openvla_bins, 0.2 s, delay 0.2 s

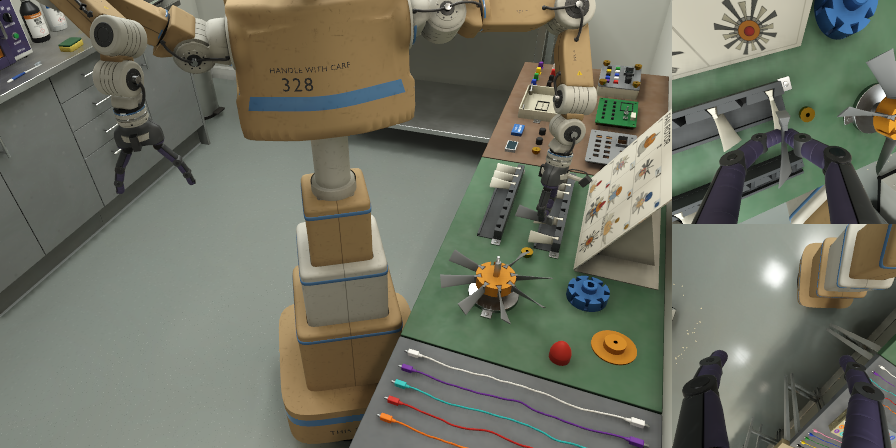R -378 -85 1163, 8 77 63, 99 -13 4, 126, tips 0 -74 146, 0 74 147. L 536 -21 1438, -6 87 48, -62 35 -71, 0, tips 0 7 145, 0 -8 146. Base. Camera 1809, -8 -77 -63

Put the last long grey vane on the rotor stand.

128 128 128 128 128 128 255 128 128 128 128 128 128 95 143 107 133 168 162 0 128 128 128 128 128 128 128 128 128
